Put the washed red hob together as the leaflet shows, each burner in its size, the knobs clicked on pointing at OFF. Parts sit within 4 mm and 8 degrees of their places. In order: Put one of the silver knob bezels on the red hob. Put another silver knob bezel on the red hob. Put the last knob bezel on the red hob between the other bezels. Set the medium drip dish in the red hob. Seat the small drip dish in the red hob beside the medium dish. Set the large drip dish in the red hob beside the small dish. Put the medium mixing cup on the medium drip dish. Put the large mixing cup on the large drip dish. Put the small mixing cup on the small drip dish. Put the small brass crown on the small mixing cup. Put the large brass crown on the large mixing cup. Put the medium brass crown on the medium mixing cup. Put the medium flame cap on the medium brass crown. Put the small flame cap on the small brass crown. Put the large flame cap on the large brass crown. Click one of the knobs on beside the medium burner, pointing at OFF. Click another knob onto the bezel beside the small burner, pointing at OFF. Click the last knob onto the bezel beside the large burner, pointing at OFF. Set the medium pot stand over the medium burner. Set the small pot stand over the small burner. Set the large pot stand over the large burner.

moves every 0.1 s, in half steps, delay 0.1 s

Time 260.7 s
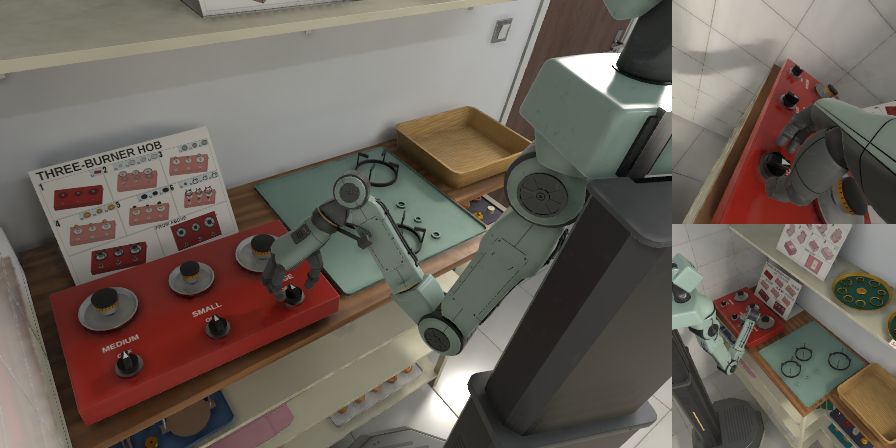C540 R493695428499600500410500456050t520522649i531591650m508591649r487549579e574688402

R500500500500482500500
R500500500500488500500
hold
hold
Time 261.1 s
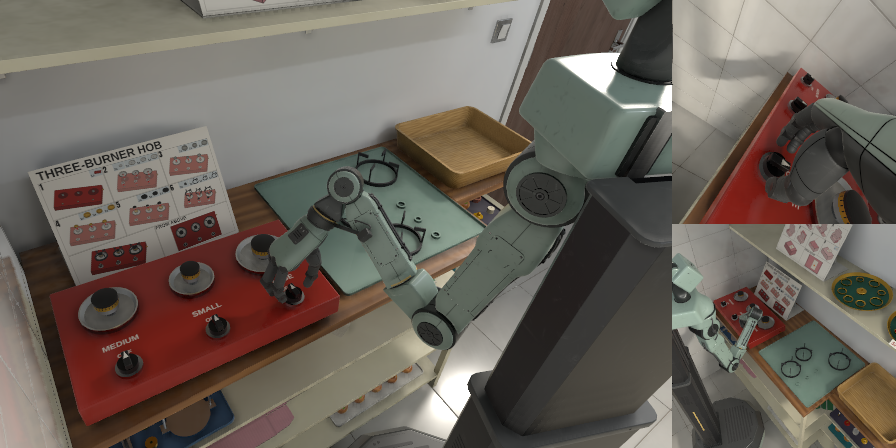C540 R493695428500600500417500445050t520522649i531591650m508591649r487549579e571688405

Rt500501500i500498500m500499501
Rt500505500i500495500m500496501
Ri500495500
Ri500495500m500494500
Rt500504500i500494500m500494500
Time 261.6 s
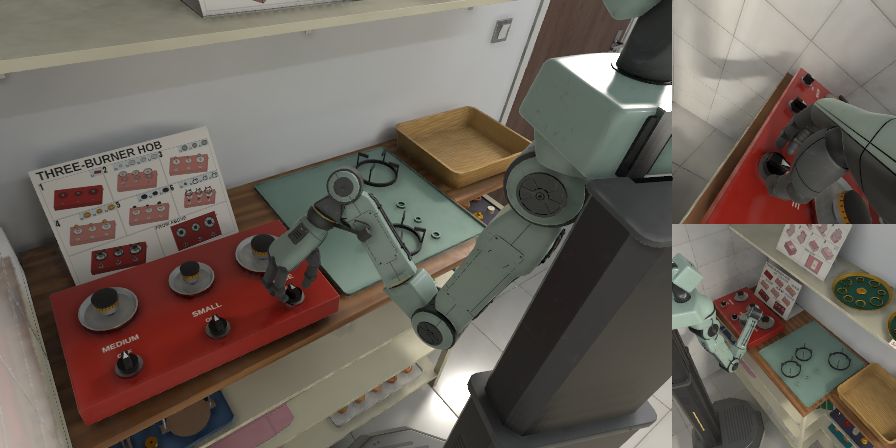C540 R493695428500600500416500445042t520526649i531586650m508588650r487549579e570688405

Ri500494500m500494500
Rt500504500i500494500m500494500
Rt500504500i500494500m500494500
Rt500504500i500494500m500494500
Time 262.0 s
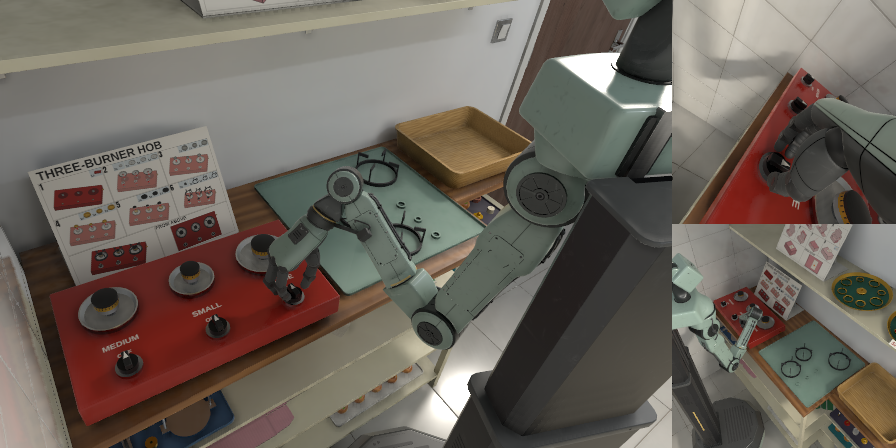C540 R493695428500600500416500445031t520530649i531579650m508580650r487549579e570688405

Rt500504500i500494500m500494500
Rt500505500i500494500m500494500
Rt500505500i500494500m500499500
Rt500505500i500494500m500499499
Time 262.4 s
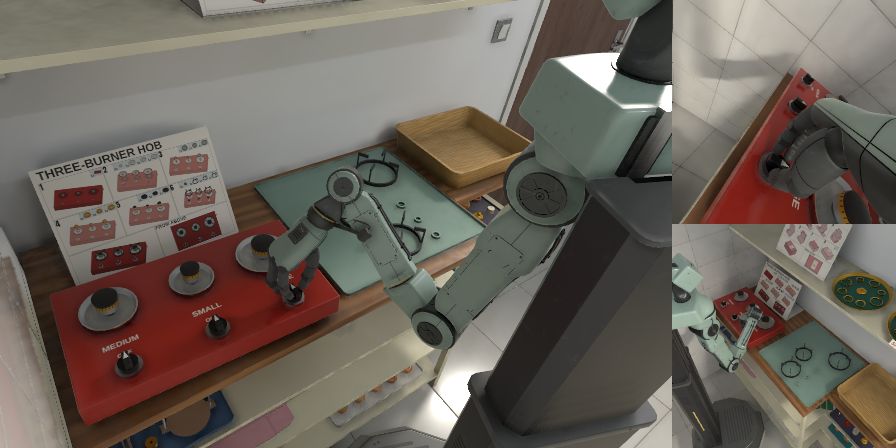C540 R493695428500600500416500445019t520535649i531572650m508575651r487549579e570688405

Rt500505500i500494500m500500499
Rt499505500i499499499
Rt499505500i499500499
Rt500504499i499494499m500497499
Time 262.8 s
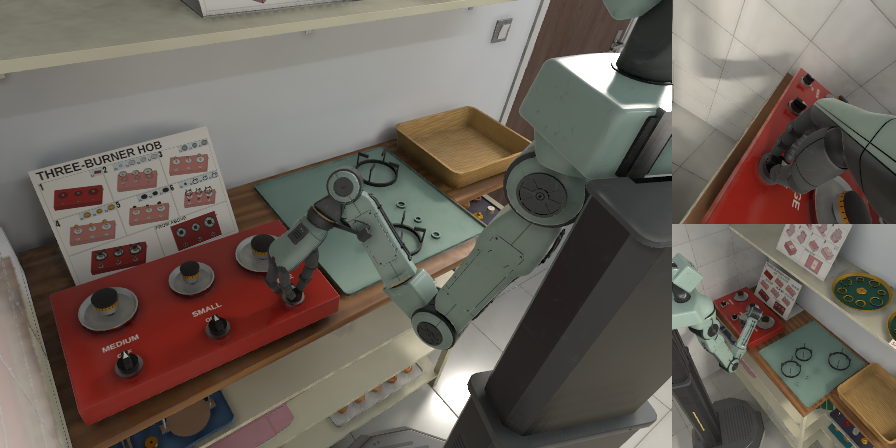C540 R493695428500600500416500445013t519540649i531569651m508576650r487549579e570688405

Rt501513496i498488497m500492497r500500497
Rt502517494i498486496m499489496r500500496
Rt502519493i497486495m499491496
Rt503520493i497485494r500500497
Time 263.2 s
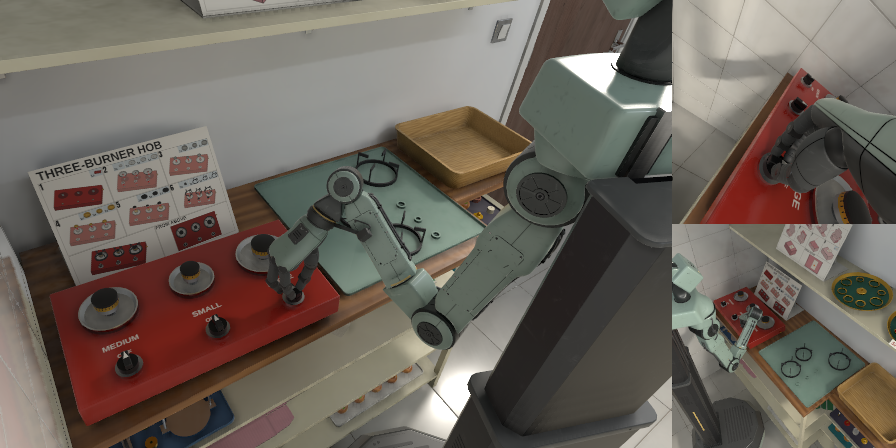C540 R493695428500600500416500445009t519542648i532568651m508571649r487549576e570688405

R500500502500502500500r500500497
R500500502500506500500t503521492i496484494m500492497r500500497
R502500500500508500500t503522491r500500497
R502500500500506500500t503523491i496483493m500492496r500501497
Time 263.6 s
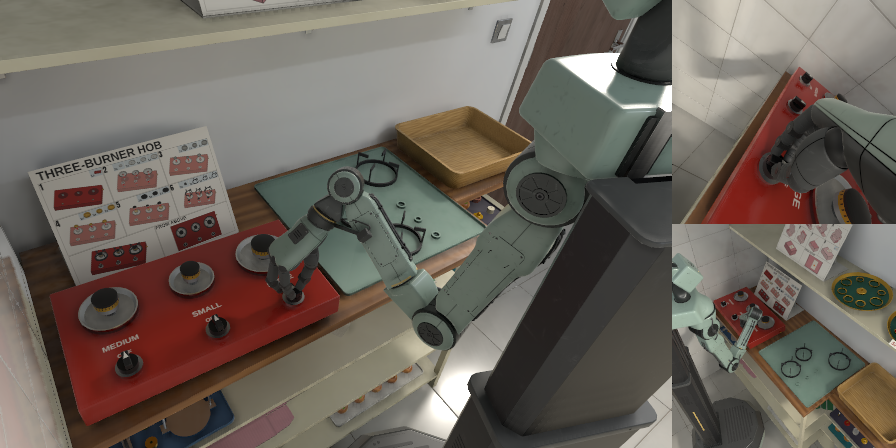C540 R493695428500600500415500448008t520543648i532568651m508571649r487549573e571688405

Rt503522492r500501497
Rr500501497
hold
Rt502515495i495487495m499495498r499501498
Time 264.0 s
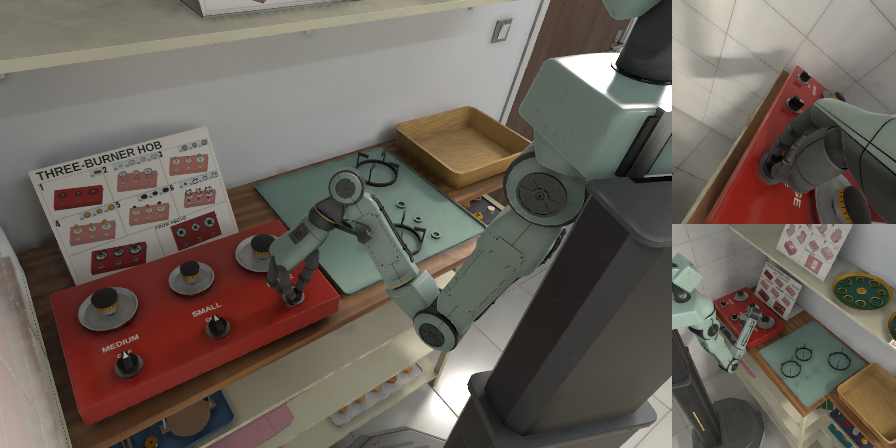C540 R493695428500600500414500449008t520543648i533568651m509571649r487550569e571688404

R500500500500502500500r499502499
R500500500500510500500
R500500502500518500500t502517494i497485494m499494498
R500500502500514500500t502518494i497484494
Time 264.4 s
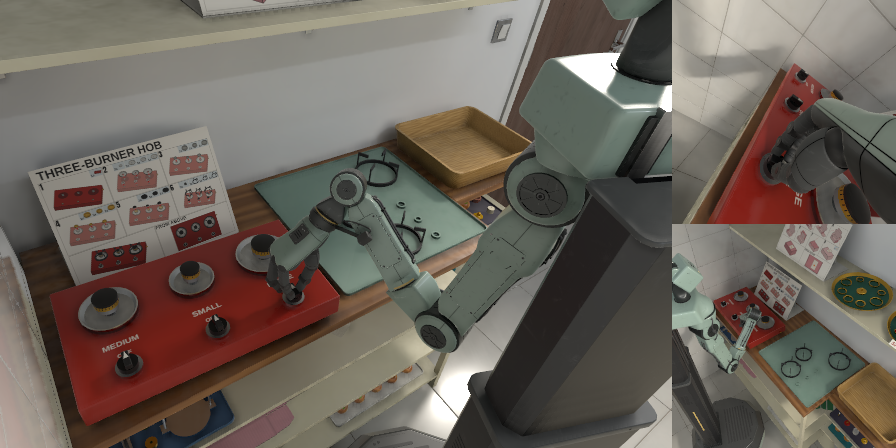C540 R493695428500600500411500454008t520543648i531569651m508571649r486552568e572688404

Rt503520492i496483493m500493497
Rt503522492i495483493m500492496
Rt502515495i496486495m500495498r500500499
R500502502t502518494i497483494m500494498
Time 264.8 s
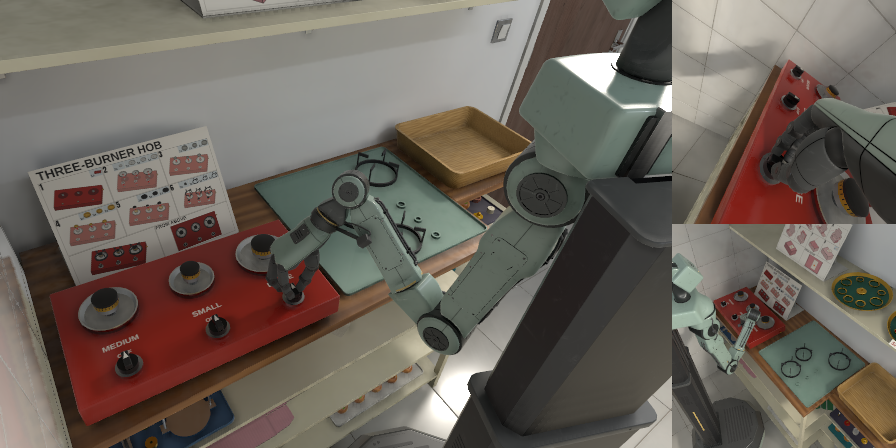C540 R493695428500600499409500458008t520543648i531569651m508571649r486552568e573688403

R500510502t502520492i497482493m500494497
R500518502t502522492m499492497
R502526500
R500532500i496484494m499492496
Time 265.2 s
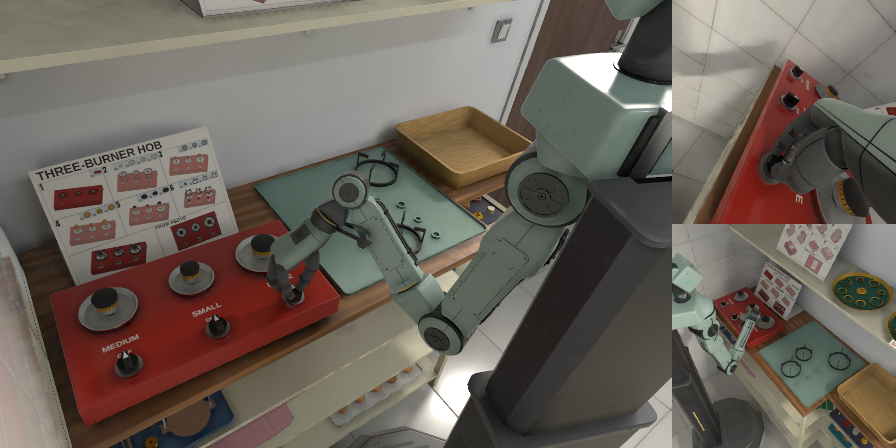C540 R493696428499600500409499458008t520543648i532568651m508570649r486552567e573688402

R500538502
R500542502
R500546502
hold
R500548502
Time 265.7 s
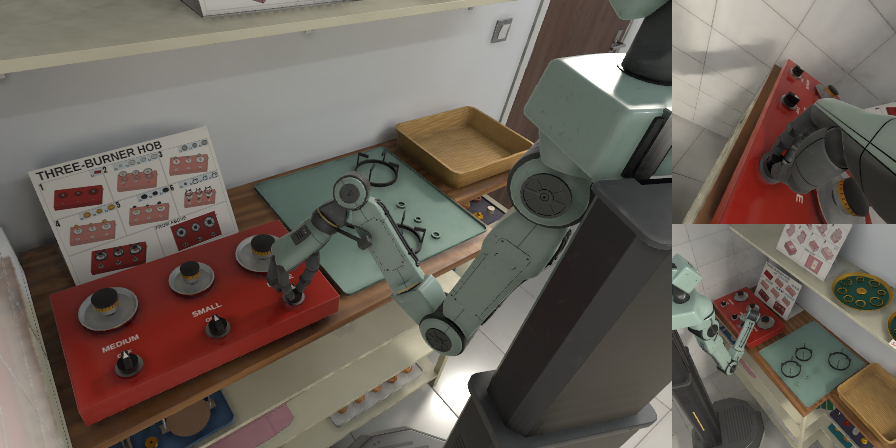C540 R493696428499600500409499458007t520543648i533568651m508571649r486552567e574688402

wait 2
R500536502
R500524502
R500516500
R500508500
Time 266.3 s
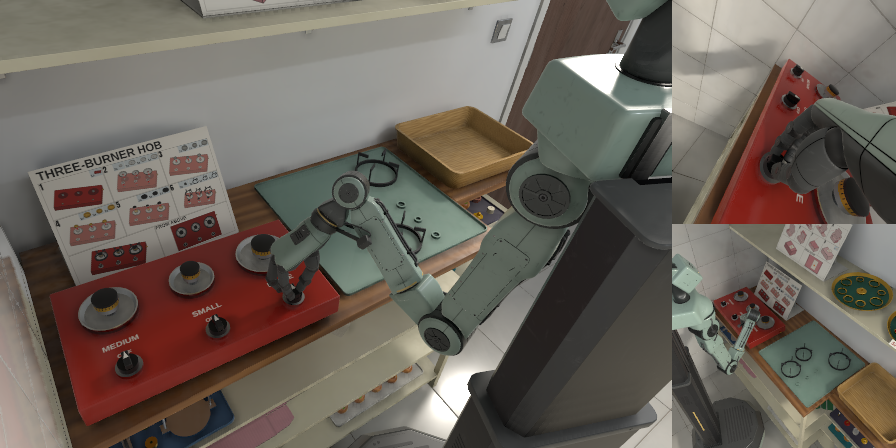C540 R493696428500600500409500458007t520543648i533568651m508571648r486552567e573688403

R500504500
R500500500
R500498500
R500496502t502519493i496486494m500493497
Rt502515495i496488495m500495498
